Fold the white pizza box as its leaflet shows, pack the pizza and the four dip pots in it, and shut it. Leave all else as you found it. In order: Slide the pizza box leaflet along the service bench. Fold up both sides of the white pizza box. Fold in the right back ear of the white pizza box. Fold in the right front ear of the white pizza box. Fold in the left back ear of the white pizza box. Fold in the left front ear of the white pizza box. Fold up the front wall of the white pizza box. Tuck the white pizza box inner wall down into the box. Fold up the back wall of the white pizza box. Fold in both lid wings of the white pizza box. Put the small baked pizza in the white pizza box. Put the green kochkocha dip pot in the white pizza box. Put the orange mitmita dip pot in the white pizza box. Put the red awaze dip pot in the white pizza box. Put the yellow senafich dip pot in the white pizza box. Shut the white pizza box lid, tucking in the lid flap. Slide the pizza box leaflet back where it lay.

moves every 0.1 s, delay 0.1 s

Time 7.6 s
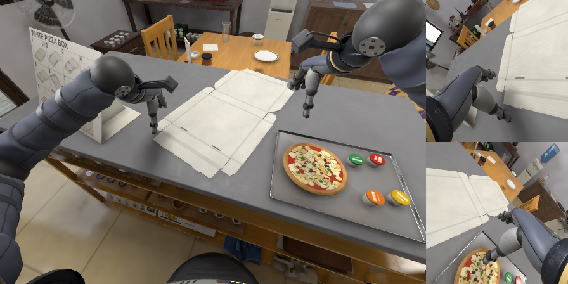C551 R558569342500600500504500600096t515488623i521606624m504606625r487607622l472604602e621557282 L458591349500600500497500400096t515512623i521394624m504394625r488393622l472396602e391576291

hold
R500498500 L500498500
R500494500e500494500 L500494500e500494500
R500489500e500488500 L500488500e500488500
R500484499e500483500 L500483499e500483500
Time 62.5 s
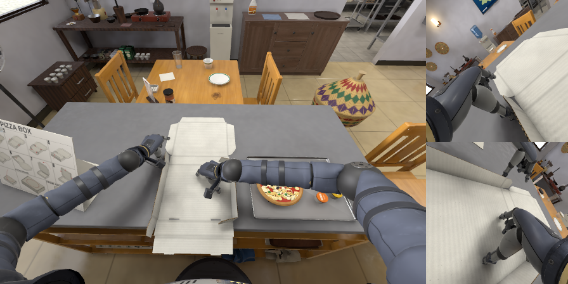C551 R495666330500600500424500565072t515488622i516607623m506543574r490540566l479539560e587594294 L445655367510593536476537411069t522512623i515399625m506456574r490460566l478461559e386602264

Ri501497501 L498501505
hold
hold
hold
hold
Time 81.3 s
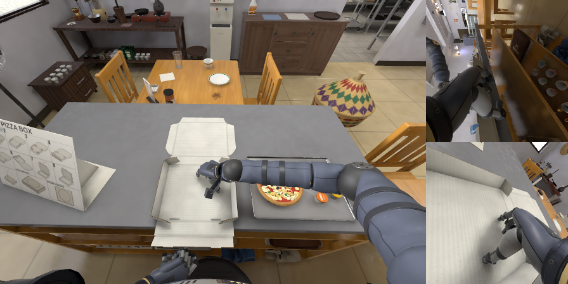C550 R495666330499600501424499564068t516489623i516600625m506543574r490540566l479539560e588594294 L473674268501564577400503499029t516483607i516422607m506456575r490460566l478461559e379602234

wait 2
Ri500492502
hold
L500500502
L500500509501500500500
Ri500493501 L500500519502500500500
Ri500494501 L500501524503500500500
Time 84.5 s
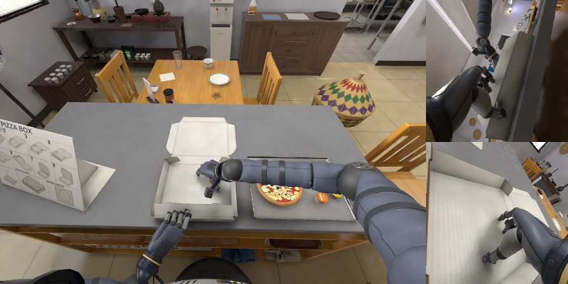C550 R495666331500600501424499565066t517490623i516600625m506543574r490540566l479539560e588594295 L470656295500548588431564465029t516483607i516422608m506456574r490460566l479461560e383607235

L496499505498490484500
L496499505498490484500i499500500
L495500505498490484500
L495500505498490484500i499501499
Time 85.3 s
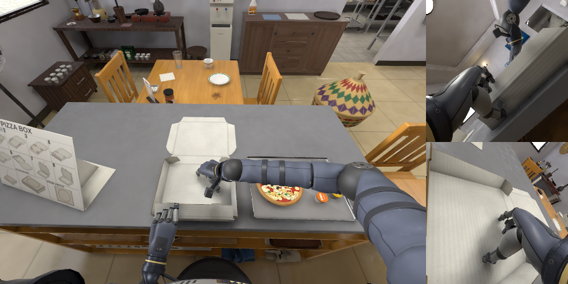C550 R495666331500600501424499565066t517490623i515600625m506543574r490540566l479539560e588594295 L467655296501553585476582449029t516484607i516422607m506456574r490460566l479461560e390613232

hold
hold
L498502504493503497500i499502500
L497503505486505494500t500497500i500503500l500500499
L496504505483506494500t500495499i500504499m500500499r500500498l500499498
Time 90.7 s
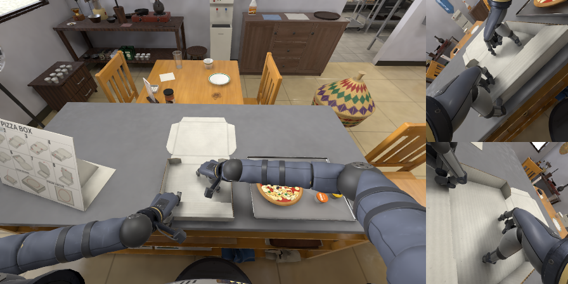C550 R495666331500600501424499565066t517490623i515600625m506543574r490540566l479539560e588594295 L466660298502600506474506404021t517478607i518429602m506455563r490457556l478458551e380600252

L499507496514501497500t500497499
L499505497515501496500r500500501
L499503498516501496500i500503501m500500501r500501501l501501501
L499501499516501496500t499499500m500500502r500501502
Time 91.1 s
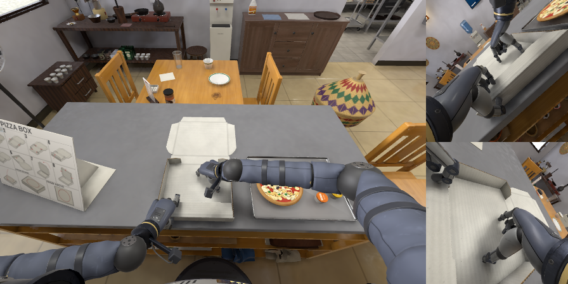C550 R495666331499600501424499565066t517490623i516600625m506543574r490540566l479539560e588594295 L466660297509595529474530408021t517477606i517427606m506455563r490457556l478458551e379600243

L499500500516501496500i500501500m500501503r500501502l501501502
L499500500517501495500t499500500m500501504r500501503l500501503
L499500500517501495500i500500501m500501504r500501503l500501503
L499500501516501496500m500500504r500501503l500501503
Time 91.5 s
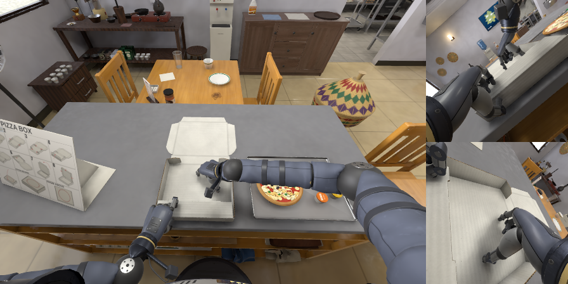C550 R495666331499600501424499565066t517490623i516600625m506543574r490540566l479539560e588594295 L466658297516584552476554419021t517478606i517428607m506456566r490458559l479459553e379601236

L500500502510501497500t499500500r500501503
Lm500500502l500500502
Lm500500502r500500502
L500501502500500501500
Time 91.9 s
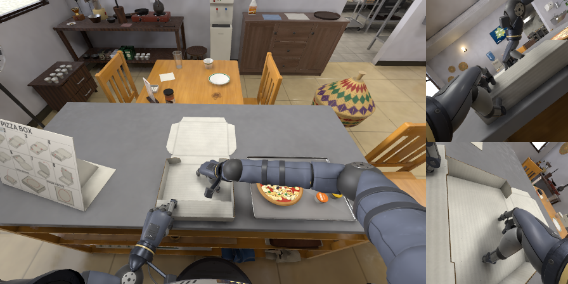C550 R495666331500600501424499565066t517490623i515600625m506543574r490540566l479539560e588594295 L466657297520574564479567429021t517479606i517428607m506456570r490460563l478460557e380603234

Ll501501501
Lm500500501r500500501
hold
Lm500500501
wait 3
Ll500500501
hold
hold
Li500499500
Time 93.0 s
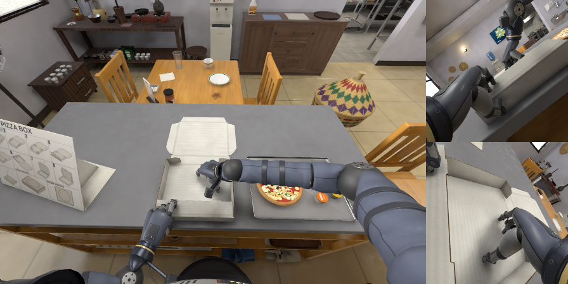C550 R495666331499600501424499565066t517490623i516600625m506543574r490540566l479539560e588594295 L466657297520574564478567429021t517479606i517428607m506456573r491459565l479461559e380603234

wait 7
Ri501492502
hold
hold
hold
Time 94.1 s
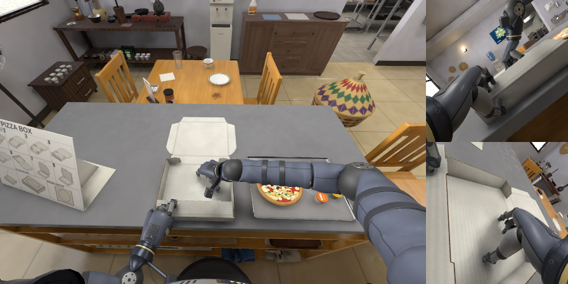C550 R495666331499600501424499565066t517490623i515599625m506543574r490540566l479539560e588594295 L466657297520574564478567429022t517479606i517428607m506456573r491459565l479461559e380603234

hold
hold
Ri502492502
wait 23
Ri503492502
hold
hold
Ri502492502
hold
L500502503497500501500e499499505
L500503505490500503500
L501505506485500505500i500500501
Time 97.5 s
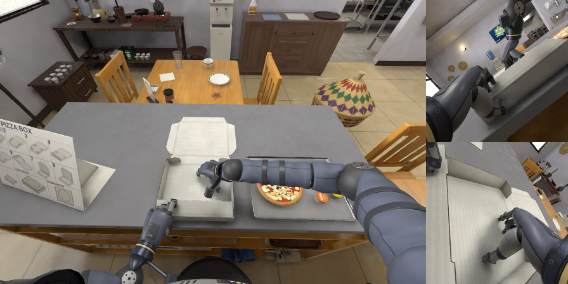C550 R495666331499600501424499565066t517490623i516599626m506543574r490540566l479539560e588594295 L466658297519577561478564426021t517478606i517427607m506456573r491459565l479461559e380602235

L501505505483500506500i500501501
L501506505482501506500t500499500i500501501m500500499l500500499
Ri502493501 L501506505482501505500r500500499
L501507505482501505500
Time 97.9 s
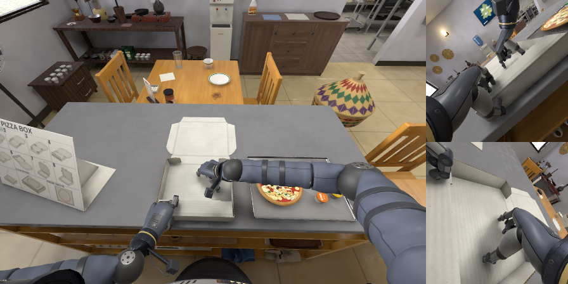C550 R495666331500600501424499565066t517490623i516599626m506543574r490540566l479539560e588594295 L466659298512591540474542413021t517478606i517429606m506456572r491459565l479461559e379601239

L501508504482501506500
L502508504482501506500t499500500i499498502
Ri502492502 L502509503482500506500
L501509502482500506500r499500501
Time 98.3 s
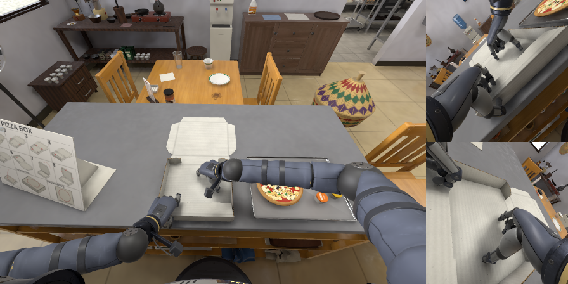C550 R495666331500600501424499565066t517490623i516600625m506543574r490540566l479539560e588594295 L466661298505599516472517405020t517478606i517430605m506456572r491460564l479461558e379600246

L500509502481501506500m500500501e507501525
L500509501484501505500
L500507500491501503500
L499505500496501502500
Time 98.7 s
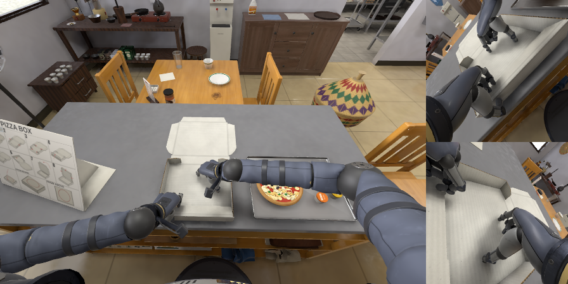C550 R495666331499600501424499565066t517490623i516600625m506543574r490540566l479539560e588594295 L466663298499600494471493404021t516479606i517429605m506456573r490460565l479461558e382601255

hold
L499505500
Lt500499500
Ri501492502 Lm500500499
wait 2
R503493495t501505502i501491502e505494501
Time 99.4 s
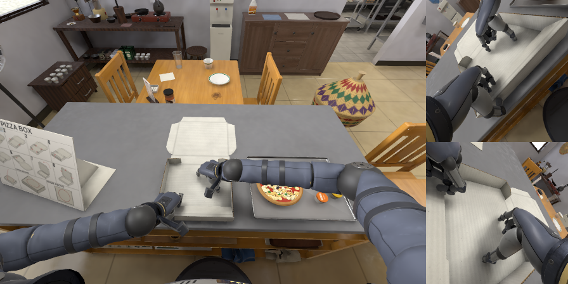C550 R495666331499600501424499565066t517490623i515599625m506543574r490540566l479539560e588594295 L466663298498600492471492405021t517478606i517429605m506456572r490460565l479461558e382601256

R504474491t499515502i500487500e511485504
R502460491t498516495i499491494 Lm500500501
R504462487499500499500t498513493i499495492
R509477475498498498500t499510486i501492482
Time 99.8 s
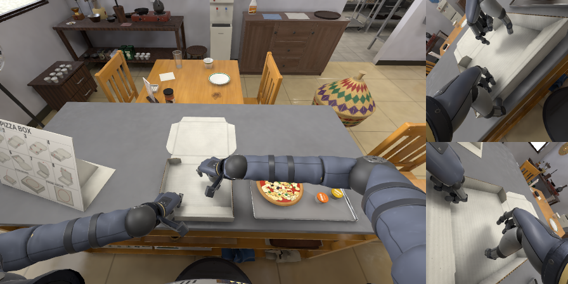C551 R496653326500600501424500565043t516506623i515585623m506543574r490540566l479539560e592589295 L466663297498600492471492405021t517479607i517429605m506456572r490460565l479461558e382601255

R513493463497496497500i501492486
R516500458497495496500t500505491i500497492
R516501458497495496500t500505496i499499500l500500499e514497492 Ll500500501
R516501458496495496500t501513496i501492499m500500498r500501498l500500498
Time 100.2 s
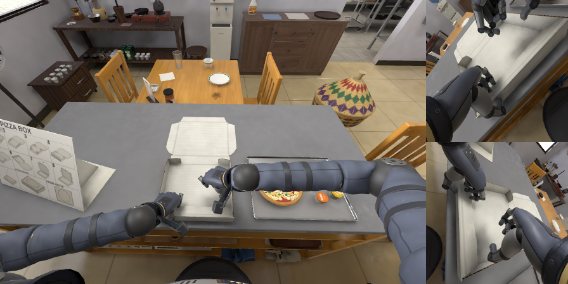C551 R502650310505600497421505561032t516514610i516578609m506543574r490540566l479539560e598587292 L466663297498600492471492405021t517479607i517429605m506456573r490460565l479461558e382601255

R515502459496495496500t499502500i500498499m500500501r501500500l500500499
R513508461497496496500t500506500i501493497m500500498r500500498l500500499
R510513468498497497500t500495499i500504499m500500501r500500501l500500501
R505510481m500500501
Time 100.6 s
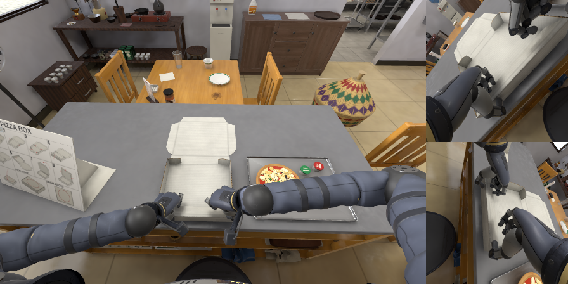C551 R509652292510599493417512555022t515521608i517572607m506543573r490540565l478539559e604587288 L466663297498600492471492405021t517479607i517429605m506456573r490460565l478461559e382601255

hold
hold
hold
hold
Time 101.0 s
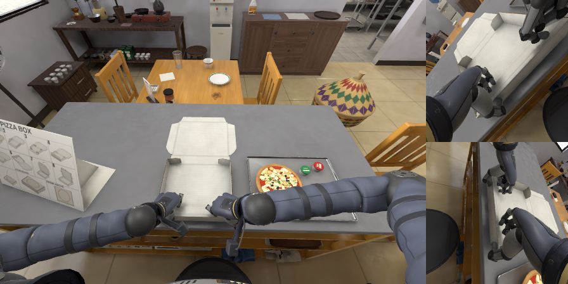C551 R510653289511599493417513554028t516517607i516577607m506543574r490540566l478539559e604589286 L466663297498600492471492405021t517479607i517429605m506456573r490460565l478461559e382601255

hold
R500501502
hold
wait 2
R501503500
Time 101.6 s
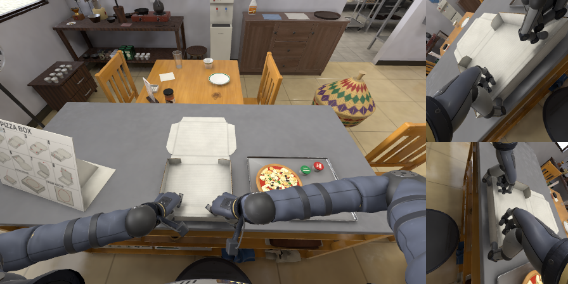C551 R510654289511599493417513554028t516517607i516577607m506543574r490540566l478539559e604589286 L466663297498600492471492405021t517479607i517429605m506456573r490460565l478461559e382601255

R501505499499499499500
R501509500
R500512501
R500513500
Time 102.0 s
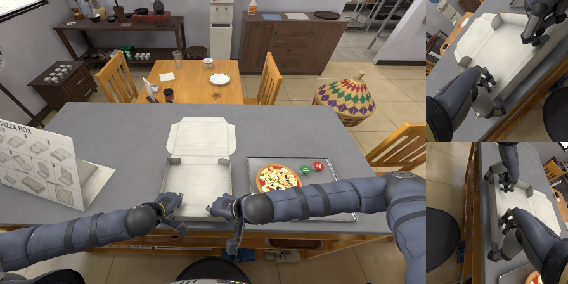C551 R510656289512599492417514553028t516517607i516577607m506543574r490540566l478539559e604590286 L466663297498600492471492405021t517479607i517429605m506456573r490460565l478461559e382601255

R500513499e498504498
R502513499i499503503e498503499
Ri499505505e498503500
Ri498506506
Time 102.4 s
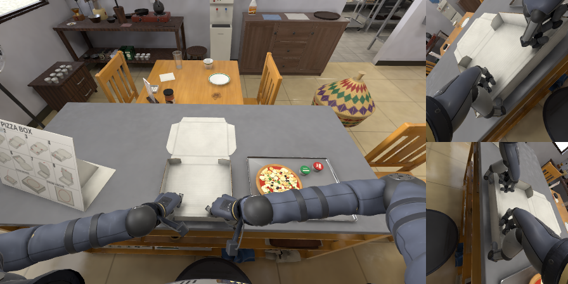C550 R509658290510599494416511553026t516517607i517573603m506543574r490540566l478539560e604591285 L466663298498600492471492405021t517478606i517429605m506456573r490460565l478461559e382601256

Ri498508507
Ri498509508 Li500500502
Ri498510508 Lt500496499i500503501m500500499r500500499l501500499
Ri498511508 L499505499
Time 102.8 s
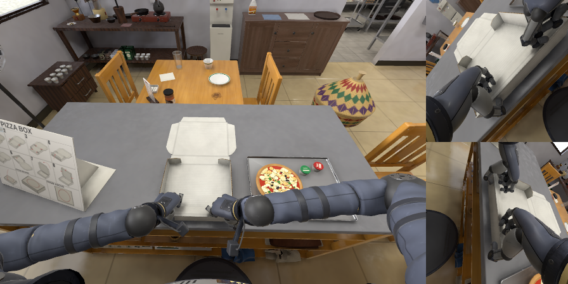C550 R509658290509599494416511553026t516517607i517573604m506543574r490540566l478539560e604591285 L466663298498600492471492405021t517478606i517429606m506456573r490460565l478461559e382601256

L499506499m500500498r500500498l501499498
Ri498512508 L499506499499501500500
Ri498513507 L499506498
L499506498
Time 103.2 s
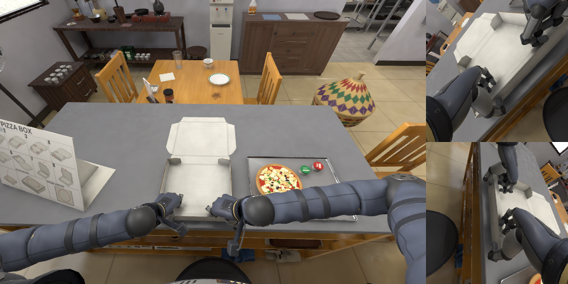C550 R509657290509599494416510553027t516517607i517574606m506543574r490540566l478539560e605591285 L466664297498600492471492405020t517478606i517430606m506456571r490460563l479460557e382601256

R502513499 L499506498
Ri498514506 L499506498499502501500
L499506498
Ri497515506 L498506499t499499500
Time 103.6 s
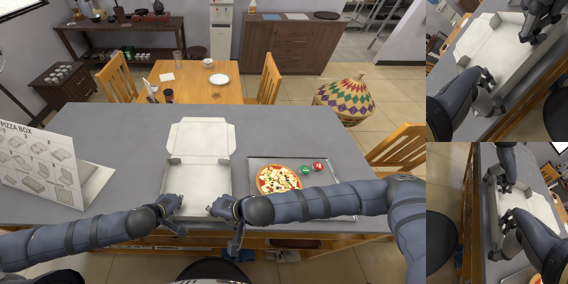C550 R509657290508599494416510553027t516517607i517574606m506543574r490540566l478539560e605591285 L466664297497600493470492405018t517476606i517430606m506456571r490460563l479460557e382601255

L498506498
Ri497516506 L498507498499501500500
hold
Ri497516506 L498506498
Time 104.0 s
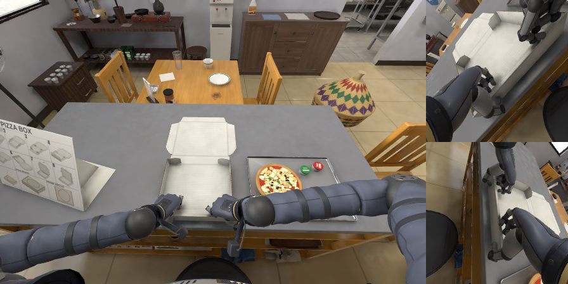C550 R509657290508599494416510553027t516517607i516574606m506543574r490540566l478539560e605591285 L466665297498600493469492405017t516476606i517431605m506456570r490460563l479460557e382601255

L498507497
Ri497517505
L498507497
Li500501500
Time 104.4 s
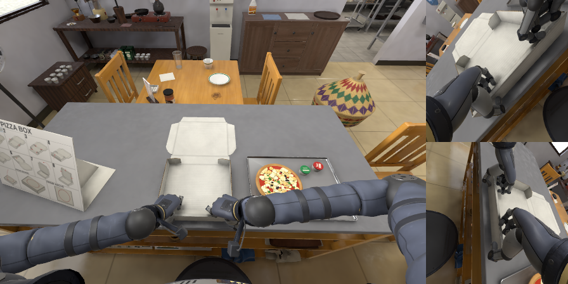C550 R509657290508599494416510553027t516517607i516575606m506543574r490540566l478539560e605591285 L466665297498600493469492405017t516476606i517431606m506456570r490460563l479460557e382601255

Ri497517505
hold
L498506497499502500500
Ri497517505 L498506497499506500500
L498507497499510500500
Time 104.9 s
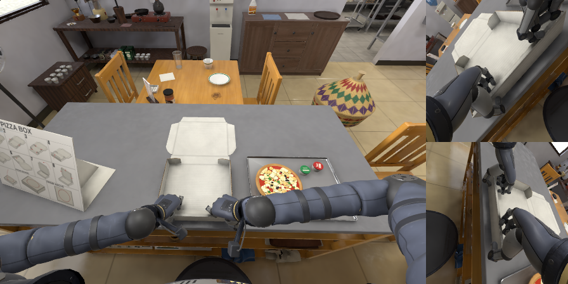C550 R509657290508600494416510553027t516517607i516575606m506543574r490540566l478539560e605591285 L465666297497600493467492406017t516475606i517430605m506456569r490460563l479460557e382601255

L498507496499512500500
L498507496499512500500
L498507496499512500500i500502500
Ri497518505 L499507496499512500500
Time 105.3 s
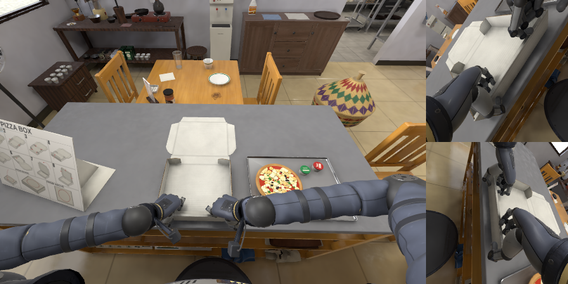C550 R509657289508600494416510553027t516517607i516575606m506543574r490540566l478539560e605591285 L465666296496600493453492412018t517476606i517430605m506456569r490460563l479460557e380598256

L499506496499512500500
L499506496499512500500t500497500i501505499m500501501r500500499l500500499
L499505496499511500500t500496500i501506499
L499505496499512500500t499495500i501507499
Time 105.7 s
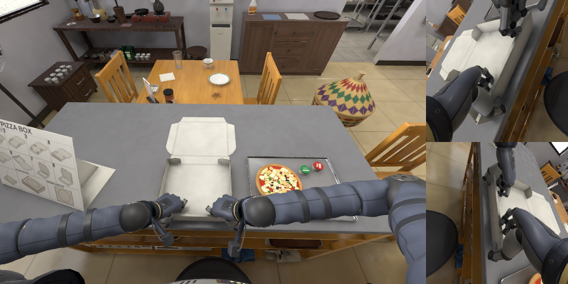C550 R509657289508599494416510553028t516517607i516576606m506543574r490540566l478539560e605591285 L465667296494600494439492421018t518476606i517430606m506456570r490459562l479460556e378595258

L499505496499513500500t498495499i501508498m500500499r500499499l500500499
L500505495499513500500t497494499
L500506494499513500500t495494498i501509497m500500498r500499499
L501506494499512500500t494493498i502510497r500500499l501500499
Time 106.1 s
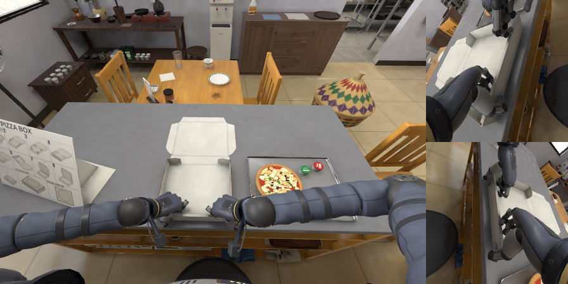C550 R509657289508599494416510553027t516517607i516575606m506543574r490540566l478539560e605591285 L465666296493600495427492432017t522475607i517429606m506456569r490459561l478460555e377592260

L501506493498509500500
L501506493t491492497i502512496r500500499
hold
Lt490491497i503513495m500499499r500499498l500499499
R501512500
R501507500i497519505 L502507493499506500500t490490496i503514494m500499498l500499499
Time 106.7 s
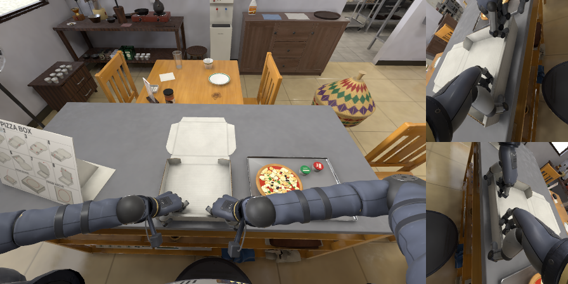C550 R509657289508599494416510553027t516517607i516575606m506543574r490540566l478539560e605591285 L465666297493600496423492437017t524474607i517429606m506456568r490459560l479460554e376590261

R501501501 L502508493499508500500
R500495502 L501509493498508500500t494487495i502514496r500500499l500500499
R500493503i498513503 L501509493498508500500
R500495501i500503501
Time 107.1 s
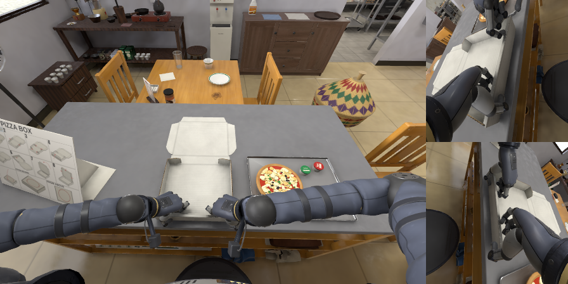C551 R510655289510599493416512553033t516517607i515588610m506543574r490540566l478539560e605590285 L465666296493600496420492440017t525474606i517429606m506455566r490458559l478459553e377590261

Ri502488498 L499508497t496485494i502513497m500500499r500499499
Ri502485497 L499508497499503501500
Lt496484494i502514496m500500498r500499499l500499499
Ri501495498
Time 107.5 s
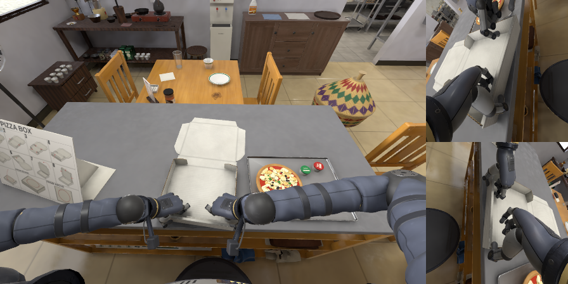C551 R510654289512599492417514553031t516517607i515583609m506543574r490540566l478539560e604589286 L466667295494600495418492443017t524475606i517431605m506455565r490457558l478459553e377589261

Ri500498499 Lt496483493i503515495r500500499
L499508497499503501500
L499508497499507501500
L499508497500511502500
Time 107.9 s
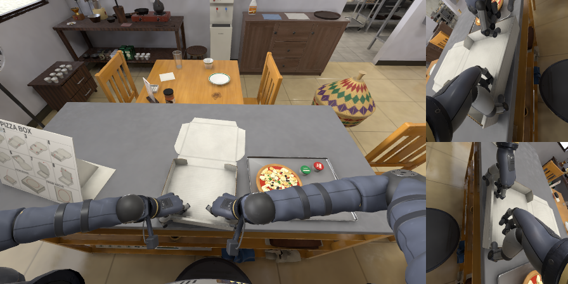C551 R510654289512599492417514553028t516517607i516577607m506543574r490540566l478539560e604589286 L466667295494600495417493445017t524475606i517431605m506455564r490457557l478458552e377589261

L499509496500513502500
L499509496499513501500e502494512
L499509496499509501500
hold
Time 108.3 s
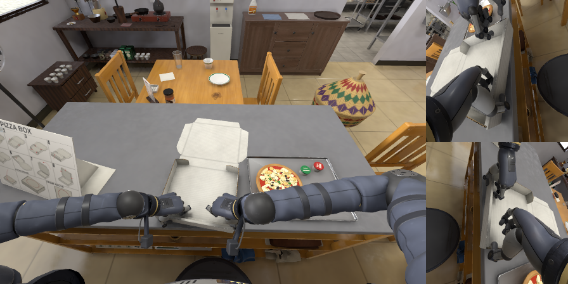C551 R510654289512599492417514553028t516517607i516577607m506543574r490540566l478539560e604589286 L466667295493600497410493458016t528474606i517431605m506455564r490457557l478458552e377586265

hold
L499507496500502501500
L499506497501502501500
L500505498501502501500
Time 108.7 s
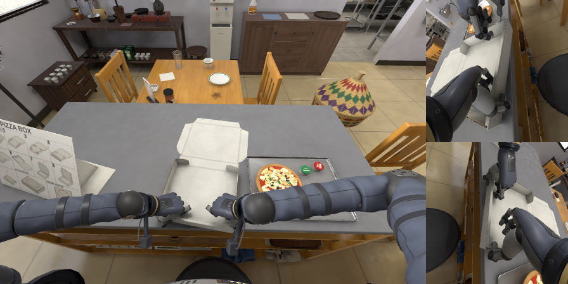C551 R510654289512599492417514553028t516517607i516577607m506543574r490540566l478539560e604589286 L466667295493600498410493458016t528474606i517431605m506455564r490457557l478458552e376586265

L500504499502502500500
L500503499502502500500
L500503500502501500500t492483493i503516494m500500499r500499499l501500499
L500502501502501500500
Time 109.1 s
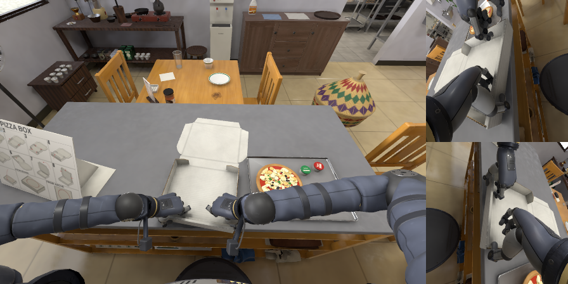C551 R510654289512599492417514553028t516517607i516577607m506543574r490540566l478539560e604589286 L466666295494600501410495457016t528474606i517431606m506455564r490457557l478458552e376586264

L500501502503501500500
L500501502502499500500
L499502501500498500500
L499502501500497500500
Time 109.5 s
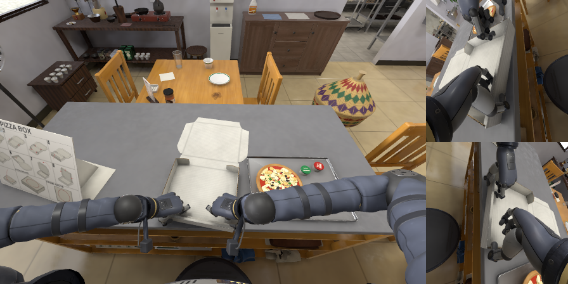C551 R510654289512599492417514553028t516517607i516577607m506543574r490540566l478539560e604589286 L466666296495600504411497454015t527474606i517432607m506455563r490456556l478458551e376587262

L499502502500497501500
L499502501500497501500
L499502501500496500500
L499502501500496500500
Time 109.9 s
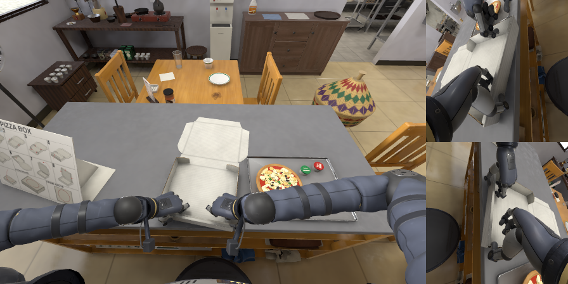C551 R510654289512599492417514553028t516517607i516577607m506543574r490540566l478539560e604589286 L465666297494600504415497448014t526473607i517432606m506455563r490456556l478458551e376588261

L499502501499497501500
L499502501
L499502501500500501500
hold
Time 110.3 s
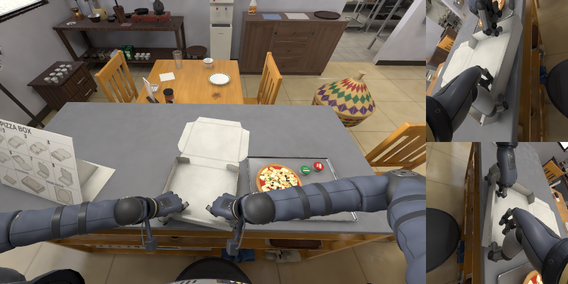C551 R510654289512599492417514553028t516517607i516577607m506543574r490540566l478539560e604589286 L465666297494600503417497444014t525473607i517433606m506455563r490456556l478458551e376589260

hold
R497500501501508501500
R494500501501516501500
R493501500501519500500 Lt497484493
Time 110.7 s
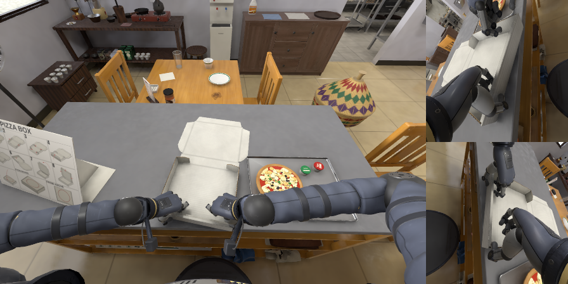C551 R509654289511599492421513560028t516517607i516577607m506543574r490540566l478539560e604591285 L465666297494600503417497444014t525473607i517433606m506455563r490456556l478458551e376589260

R493501501501519501500e487517496
R493500501501518501500e486516497
R493500501502518500500e484517496 Lt497482492i503517493
R493501500502519500500e483518495
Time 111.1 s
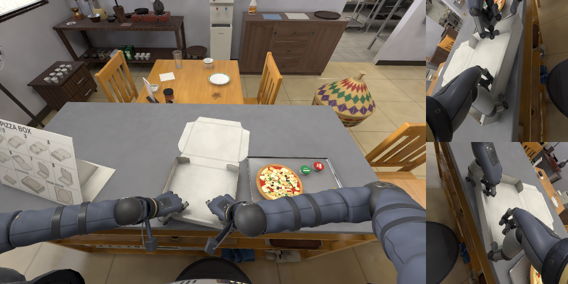C551 R506654289507599491441512580028t516517607i516577607m506543574r490540566l478539560e599598284 L465666297494600503417497444013t525472607i517433606m506455563r490456556l478458551e376589260

R493501500501519501500e483518495
R493501500501518501500e482518495
R493502500501517500500e482516495
R495509500501512500500
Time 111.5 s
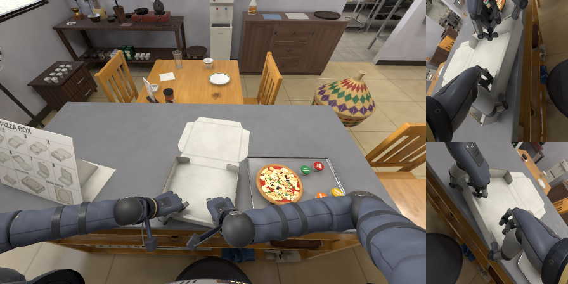C551 R503655289503600491466510594028t516517607i516577607m506543574r490540566l478539560e591606281 L465666297494600503417497444013t525473607i517433607m506455563r490456556l478458551e376589260

R497517500501507500500 Lt498481491
R500523500
R500523501
R500515500
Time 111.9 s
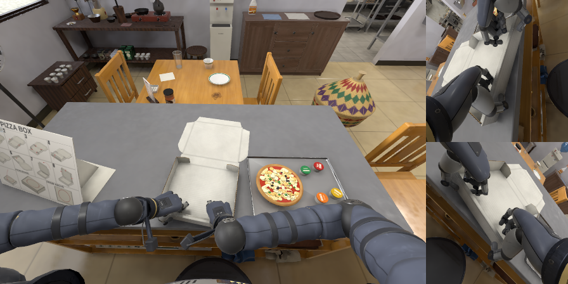C551 R502663289503600491476509597028t516517607i516577607m506543574r490540566l478539560e588611278 L465666297494600503417497444013t525472607i517433607m506455563r490456556l478458551e376589260

hold
hold
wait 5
Rt501505500i501495500
hold
